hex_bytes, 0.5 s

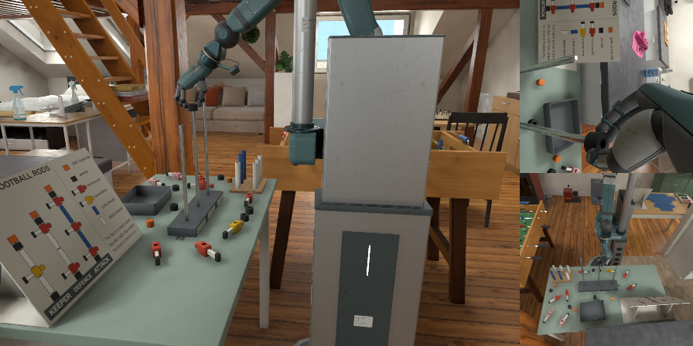R -208 133 1202, -9 86 51, -90 14 -40, 20, tips 15 27 124, 21 63 125, 4 62 125. Base. Camera 504, 0 28 96, 100 0 0

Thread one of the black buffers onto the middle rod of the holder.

83E80985F800800800F26800800800800800800800800800800800800
